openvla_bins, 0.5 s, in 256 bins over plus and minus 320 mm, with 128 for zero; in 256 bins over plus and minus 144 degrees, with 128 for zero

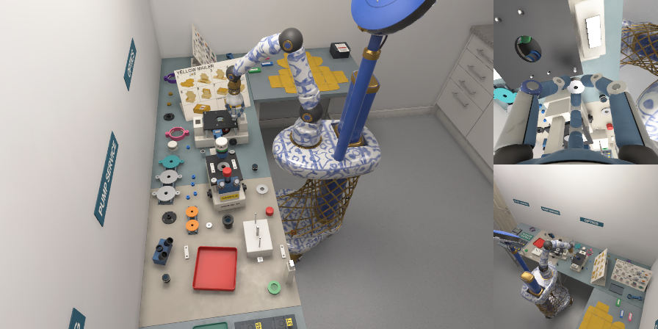R -61 -256 1679, 0 66 75, 81 44 -39, 20, tips 0 -17 146, 15 9 146, -16 10 146. Base. Camera 2093, 0 -66 -75

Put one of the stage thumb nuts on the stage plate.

128 132 134 128 128 128 9 128 126 130 131 130 131 125 130 131 128 128 128
